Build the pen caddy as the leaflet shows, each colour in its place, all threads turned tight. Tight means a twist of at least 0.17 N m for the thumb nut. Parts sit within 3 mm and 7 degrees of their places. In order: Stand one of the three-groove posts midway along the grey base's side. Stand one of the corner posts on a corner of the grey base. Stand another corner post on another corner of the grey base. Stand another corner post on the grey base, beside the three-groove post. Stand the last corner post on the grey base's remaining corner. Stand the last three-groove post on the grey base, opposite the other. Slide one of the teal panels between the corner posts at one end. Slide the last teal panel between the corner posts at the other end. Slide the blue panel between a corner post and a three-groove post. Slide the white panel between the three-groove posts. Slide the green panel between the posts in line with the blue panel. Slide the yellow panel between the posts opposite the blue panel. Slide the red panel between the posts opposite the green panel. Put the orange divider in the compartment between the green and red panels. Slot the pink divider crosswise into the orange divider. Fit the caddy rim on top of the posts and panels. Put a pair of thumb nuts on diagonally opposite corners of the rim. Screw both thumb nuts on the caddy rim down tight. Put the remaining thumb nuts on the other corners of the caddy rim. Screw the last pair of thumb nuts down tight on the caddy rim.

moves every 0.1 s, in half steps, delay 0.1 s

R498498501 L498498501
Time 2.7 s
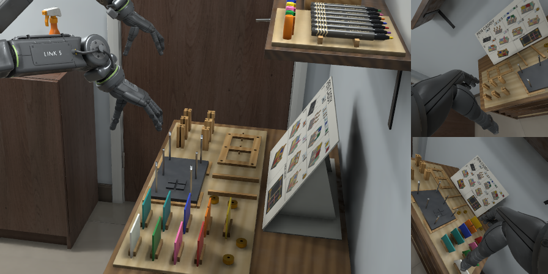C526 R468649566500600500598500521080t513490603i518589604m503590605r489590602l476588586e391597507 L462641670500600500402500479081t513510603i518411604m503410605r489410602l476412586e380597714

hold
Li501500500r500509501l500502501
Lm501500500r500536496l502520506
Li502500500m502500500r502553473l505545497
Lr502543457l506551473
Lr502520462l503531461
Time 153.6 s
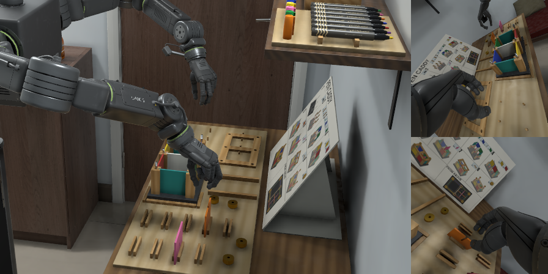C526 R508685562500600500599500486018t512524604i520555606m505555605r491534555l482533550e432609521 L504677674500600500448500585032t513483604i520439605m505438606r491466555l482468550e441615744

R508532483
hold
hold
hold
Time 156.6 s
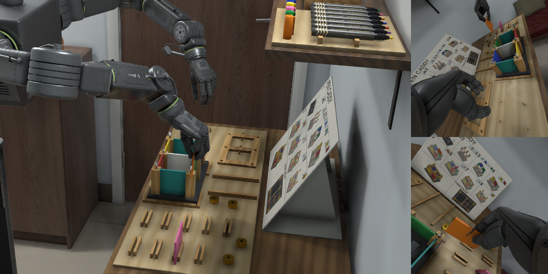C526 R500673581502600500599498486000t512532604i520544606m505546605r492534549l482534544e434604524 L504677674500600500448500585032t513483604i520439605m505438606r491466555l482468550e441615744

R440502615
R453508589t501508498r500501499l500501499
R467512559
R481510531
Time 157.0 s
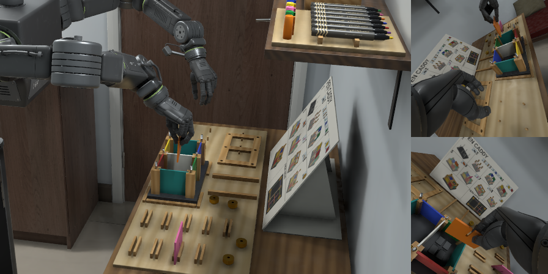C526 R491674599504600499599496486000t512532605i520544606m505546605r492535548l482534543e442603534 L504677674500600500448500585032t513483604i520439605m505438606r491466555l482468550e441616744

hold
hold
hold
hold
R498504496505512498500e504494509
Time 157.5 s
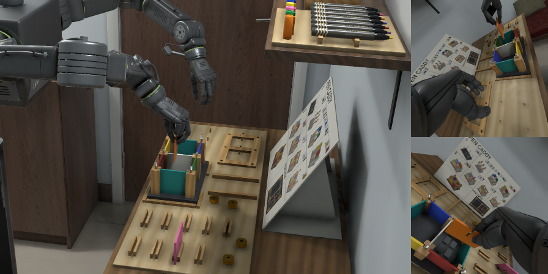C526 R490675601504600500599496486000t512532605i520543606m505546605r492535548l482535543e444604537 L504677674500600500448500585032t513483604i520439605m505438606r491466555l482468550e441616744

R498512496509522496500e508494512
R498520495515522495500e504502505
R497526493518514496500
R497522493514506498500
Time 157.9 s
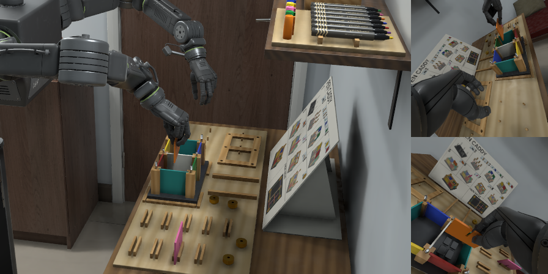C526 R490676601505600504597495477000t512532605i520543606m505546605r492535548l482535543e445603538 L504677674500600500448500585032t513483604i520439605m505438606r491466555l482468550e441615744

hold
hold
hold
hold
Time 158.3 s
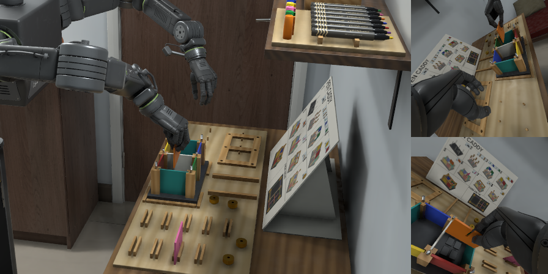C526 R490679601506599510597496474000t512532605i520543606m505546605r492535548l482535543e444605536 L504677674500600500448500585032t513483604i520439605m505438606r491466556l482468550e441615744

hold
R498502501501500497500t502509497i499495498r500501500
R498504501
R498506501
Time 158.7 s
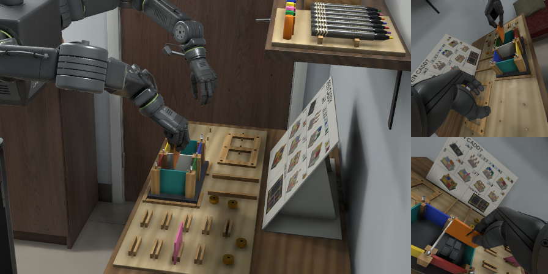C526 R490680601507599510597496474000t512532605i520543606m505546605r492536548l482535543e444606536 L504677674500600500448500585032t513483604i520439605m505438606r491466555l482468550e441615744

R497508499
R497508497
R498506495
R497504497496500500500
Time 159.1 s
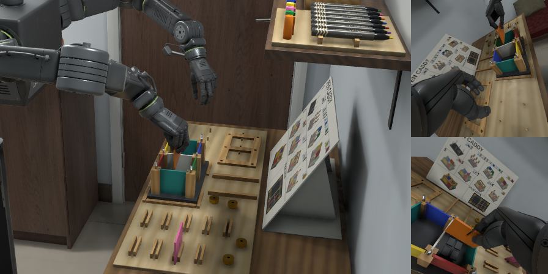C526 R490681601507599510597495474000t512532605i521544606m505546605r492536548l482535543e445607536 L504677674500600500448500585032t513483604i520439605m505438606r491466555l482468550e441615744

R498504501492500501500
R498506505489500500500
R498506505490500502500
hold
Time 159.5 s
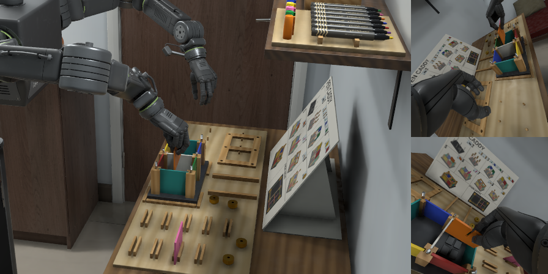C526 R490682601507600506597495475000t512532605i521544606m505546605r492536548l482535543e446607537 L504677674500600500448500585032t513483604i520439605m505438606r491466555l482468550e441615744

R498502501
R497498499502500499500
hold
hold
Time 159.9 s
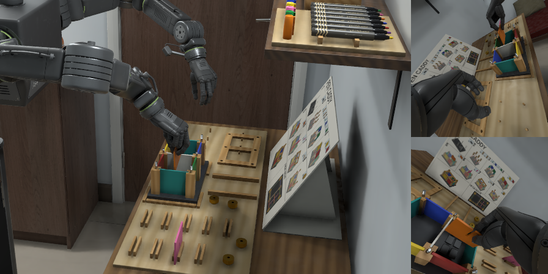C526 R490682601507600504597495475000t512532605i521543606m505546605r492536548l482535543e447607539 L504677674500600500448500585032t513483604i520439605m505438606r491466555l482468550e441615744

hold
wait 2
R497488499
R497478499
R497478499
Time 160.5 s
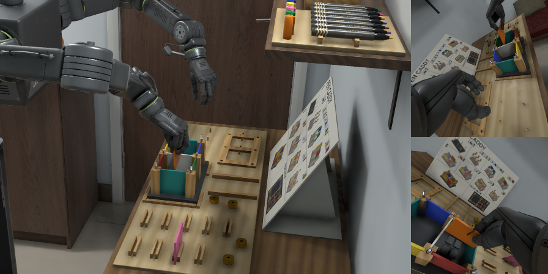C526 R490682601507600505597495475000t512532605i521544606m505546605r492536548l482535543e446607538 L504677674500600500448500585032t513483604i520439605m505438606r491466555l482468550e441615744

hold
R499492498
R499496498
hold
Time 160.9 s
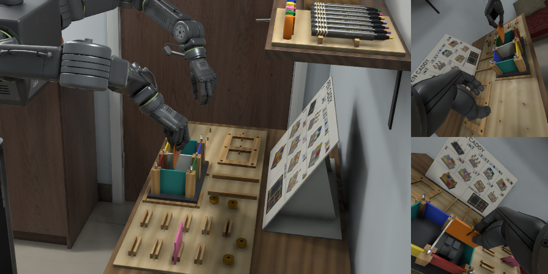C526 R490679601507600505597495475000t512532605i521544606m505546605r492536548l482535543e446605538 L504677674500600500448500585032t513483604i520439605m505438606r491466555l482468550e441615744

hold
R497500497502500499500
R496504495504500500500
R496508495506500499500
R496510495
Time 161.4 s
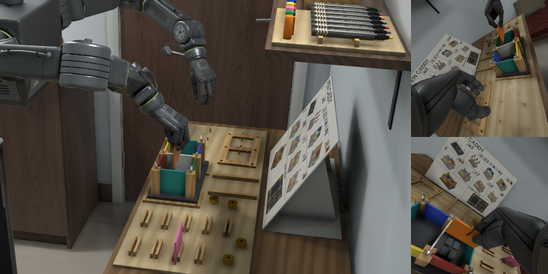C526 R490679601507600506597495475000t512532605i521544606m505546605r492536548l482535543e445606537 L504677674500600500448500585032t513483604i520439605m505438606r491466555l482468550e441615744

R498510495
R497508493
R498506495498500501500
R498504501494500501500
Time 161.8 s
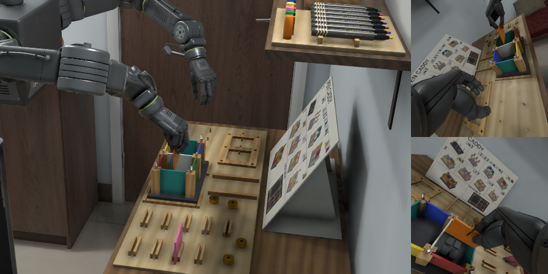C526 R490681600507599508597495474000t512532605i521544606m505546605r492536548l482535543e445607536 L504677674500600500448500585032t513483604i520439605m505438606r491466555l482468550e441615744

R498504505489500500500
R499506507489500500500
R498506505492500501500
hold
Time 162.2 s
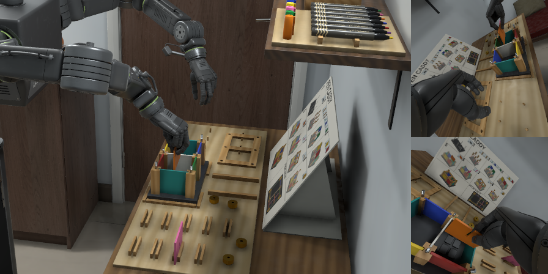C526 R490682601507600503597495475000t512532605i521544606m505546605r492536548l482535543e446607539 L504677674500600500448500585032t513483604i520439605m505438606r491466555l482468550e441615744

hold
hold
R497510499
R497522499
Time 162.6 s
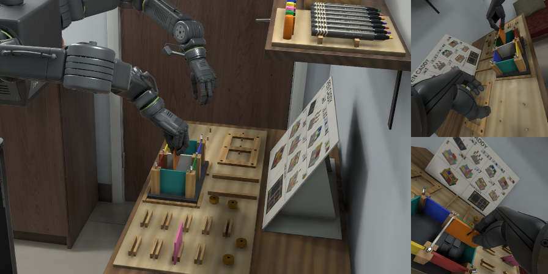C526 R490683601506600501597495475000t512532605i521544606m505546605r492536548l482535543e447607540 L504677674500600500448500585032t513483604i520439605m505438606r491466555l482468550e441615744

R498532501e508518507
R499536498e508518514
R497536499e508518507
R497534499
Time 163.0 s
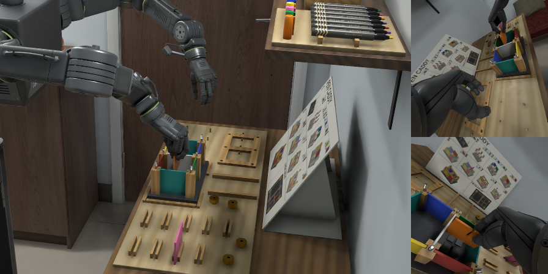C526 R490687601506600501597495475000t512532605i521544606m505546605r492536548l482535543e448610541 L504677674500600500448500585032t513483604i520439605m505438606r491466555l482468550e441615744

R497522499
hold
R497504499
hold
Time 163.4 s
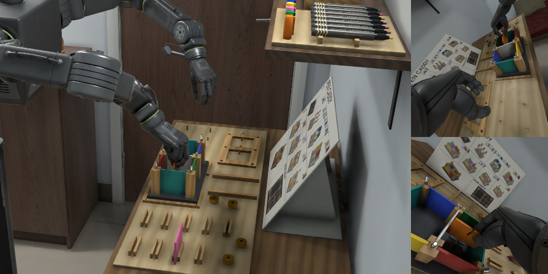C526 R490691601506600501597495475000t512532605i521544606m505546605r492536548l482535543e449612542 L504677674500600500448500585032t513483604i520439605m505438606r491466555l482468550e441615744

hold
hold
R497502499500498500500
R497506497
R497510497503498501500
